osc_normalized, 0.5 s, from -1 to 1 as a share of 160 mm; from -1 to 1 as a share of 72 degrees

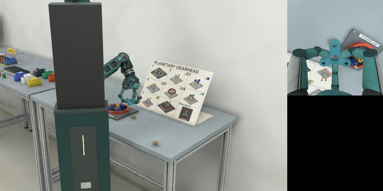R 173 -257 91, -1 -1 -100, 81 59 -1, 31, tips 0 -24 135, 20 12 134, -20 12 135. Base. Camera -1507 -63 745, 93 -14 -34, -15 -99 1

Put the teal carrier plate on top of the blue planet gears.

[0.374, 0.284, -0.001, -0.002, -0.004, 0.287, 0.79, 0.000, 0.000, 0.000, 0.000, 0.000, 0.000, 0.000, 0.000, 0.000, 0.000, 0.000, 0.000]
